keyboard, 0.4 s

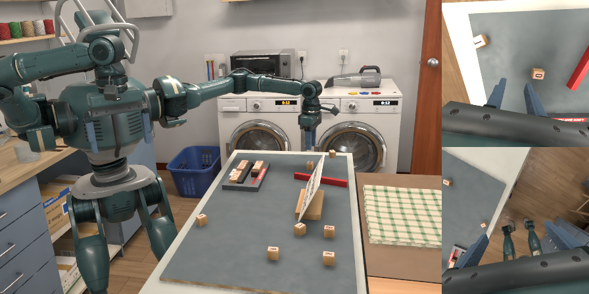R -248 281 883, 0 100 0, -91 0 -43, 110. L 303 512 1436, -1 100 0, -50 -1 -86, 36. Base. Camera 1456, -2 33 94, 100 7 0

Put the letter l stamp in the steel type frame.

L> d75 f8 w38 q26 l1
